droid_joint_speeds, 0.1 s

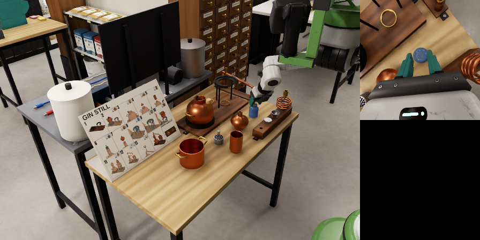R joints 102 73 -113 118 -145 68 72, 655 -284 88, 37 -33 -87, -66 -75 0, 37. Torso joints 435. Base. Camera 278 1081 921, 43 -71 -56, -87 -50 -4

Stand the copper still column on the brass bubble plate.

[0.04, 0.09, 0.09, 0.47, 0.06, 0.31, 0.12, 0.52, 0.000, 0.000, 0.000, 0.00]
